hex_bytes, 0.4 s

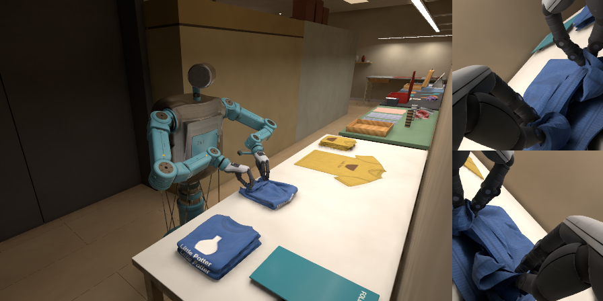R 97 569 1082, 39 91 -14, 86 -42 -31, 0, tips 13 44 122, 19 54 125, 3 54 125. L 184 568 1168, 15 91 -39, -31 42 85, 0, tips 16 -36 125, 22 -51 126, 7 -50 126. Base. Camera 1413, 0 34 94, 100 1 0

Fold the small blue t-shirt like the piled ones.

7FF7E483F800800800FFF8008008008017F87F480080080080481F83B8048067F0FFF800800800800800800800800800800800800
